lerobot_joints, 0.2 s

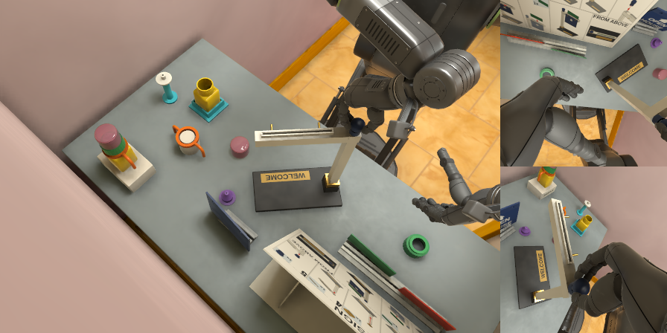R joints 119 -8 -104 73 -65 115 -16, 401 42 1170, -3 7 -100, -1 -100 -7, 20, tips 14 26 124, 24 59 125, 6 64 125, -10 43 56, -22 42 51. L joints 70 46 -40 87 103 -115 88, 422 217 1165, -55 -70 -44, -45 -20 87, 96, tips 15 12 123, 21 -106 124, 4 -106 125, -13 -107 122, -28 -104 102. Torso joints 369. Base. Camera 852 111 1826, -34 -26 -90, -59 81 0
{"right_j1.pos": 118.7, "right_j2.pos": -8.1, "right_j3.pos": -103.9, "right_j4.pos": 72.5, "right_j5.pos": -64.7, "right_j6.pos": 115.0, "right_j7.pos": -16.4, "right_grip.pos": 21, "right_thumb_x.pos": 14.3, "right_thumb_y.pos": 26.0, "right_thumb_z.pos": 124.3, "right_index_x.pos": 24.3, "right_index_y.pos": 58.9, "right_index_z.pos": 125.2, "right_middle_x.pos": 6.2, "right_middle_y.pos": 63.5, "right_middle_z.pos": 124.6, "right_ring_x.pos": -10.1, "right_ring_y.pos": 42.6, "right_ring_z.pos": 56.1, "right_little_x.pos": -21.6, "right_little_y.pos": 41.7, "right_little_z.pos": 51.2, "left_j1.pos": 70.0, "left_j2.pos": 46.4, "left_j3.pos": -40.4, "left_j4.pos": 87.5, "left_j5.pos": 102.9, "left_j6.pos": -115.0, "left_j7.pos": 88.0, "left_grip.pos": 100, "left_thumb_x.pos": 15.1, "left_thumb_y.pos": 12.0, "left_thumb_z.pos": 123.1, "left_index_x.pos": 21.1, "left_index_y.pos": -105.7, "left_index_z.pos": 124.2, "left_middle_x.pos": 4.0, "left_middle_y.pos": -106.2, "left_middle_z.pos": 125.3, "left_ring_x.pos": -12.6, "left_ring_y.pos": -106.9, "left_ring_z.pos": 121.5, "left_little_x.pos": -28.1, "left_little_y.pos": -104.4, "left_little_z.pos": 102.2, "t1.pos": 368.9, "forward.pos": 0.0, "left.pos": 0.0, "turn_left.pos": 0.0}

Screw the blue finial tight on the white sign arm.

{"right_j1.pos": 120.0, "right_j2.pos": -10.9, "right_j3.pos": -110.3, "right_j4.pos": 64.1, "right_j5.pos": -51.9, "right_j6.pos": 115.5, "right_j7.pos": -4.7, "right_grip.pos": 6, "right_thumb_x.pos": 17.8, "right_thumb_y.pos": 48.1, "right_thumb_z.pos": 117.2, "right_index_x.pos": 22.3, "right_index_y.pos": 49.7, "right_index_z.pos": 122.1, "right_middle_x.pos": 5.7, "right_middle_y.pos": 53.9, "right_middle_z.pos": 121.6, "right_ring_x.pos": -10.2, "right_ring_y.pos": 42.9, "right_ring_z.pos": 55.9, "right_little_x.pos": -21.2, "right_little_y.pos": 41.7, "right_little_z.pos": 51.2, "left_j1.pos": 70.1, "left_j2.pos": 46.4, "left_j3.pos": -40.3, "left_j4.pos": 87.5, "left_j5.pos": 103.0, "left_j6.pos": -115.0, "left_j7.pos": 88.2, "left_grip.pos": 100, "left_thumb_x.pos": 15.1, "left_thumb_y.pos": 12.0, "left_thumb_z.pos": 123.1, "left_index_x.pos": 21.1, "left_index_y.pos": -105.6, "left_index_z.pos": 124.2, "left_middle_x.pos": 4.0, "left_middle_y.pos": -106.2, "left_middle_z.pos": 125.3, "left_ring_x.pos": -12.6, "left_ring_y.pos": -106.9, "left_ring_z.pos": 121.5, "left_little_x.pos": -28.1, "left_little_y.pos": -104.4, "left_little_z.pos": 102.2, "t1.pos": 368.0, "forward.pos": 0.0, "left.pos": 0.0, "turn_left.pos": 0.0}
